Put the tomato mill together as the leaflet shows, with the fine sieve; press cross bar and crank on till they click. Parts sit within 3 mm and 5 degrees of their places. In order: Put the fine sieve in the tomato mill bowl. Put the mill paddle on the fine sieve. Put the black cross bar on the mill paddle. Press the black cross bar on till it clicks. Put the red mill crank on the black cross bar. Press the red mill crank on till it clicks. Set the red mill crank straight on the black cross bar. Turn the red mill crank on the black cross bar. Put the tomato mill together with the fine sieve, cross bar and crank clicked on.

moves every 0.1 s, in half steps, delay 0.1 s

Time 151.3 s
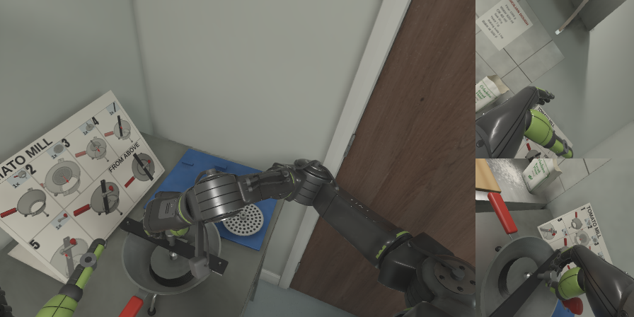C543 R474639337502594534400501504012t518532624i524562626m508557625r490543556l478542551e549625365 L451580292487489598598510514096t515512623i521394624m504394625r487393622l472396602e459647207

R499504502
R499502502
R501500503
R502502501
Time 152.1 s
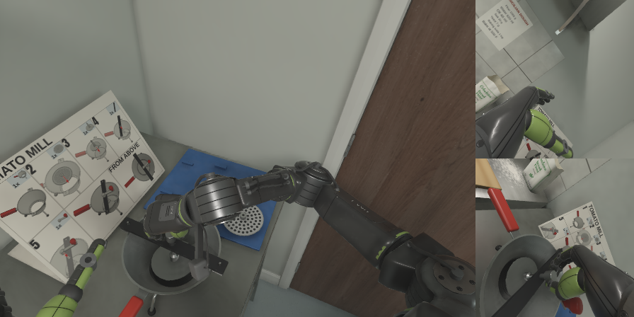C543 R473641338502594534400501504011t518533624i524562626m508557625r490543556l478542551e550626365 L450580292487489598598510515096t515512623i521394624m504394625r487393622l472396602e459647207

R503506499
R503502499
hold
Rt500528489i498486495
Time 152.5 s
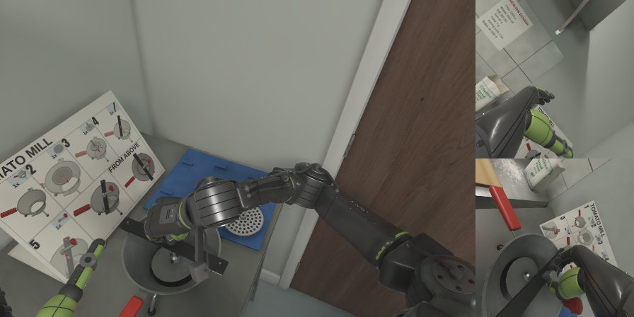C543 R474643338502594534400501504011t518533624i524562626m508557625r490543556l478542551e550628365 L450580292487489598598510515096t515512623i521394624m504394625r487393622l472396602e459647207

hold
hold
R503498499t500517494i498492497m498491495
Rt500503499i499499500m499498499
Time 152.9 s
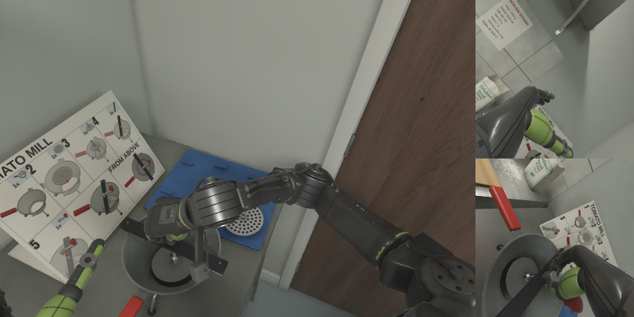C543 R473643337502594534400501504012t517532625i525561626m508557625r490543556l478542551e550628365 L450580292487489598598510515096t515512623i521394624m504394625r487393622l472396602e459647207

Rt501499500i500502500m500502500
Rt501497500i500504500m501503500
Rt500493500i500508500m501510500r500499501l500499501
Rt499487500i499513500m500517499r500499502
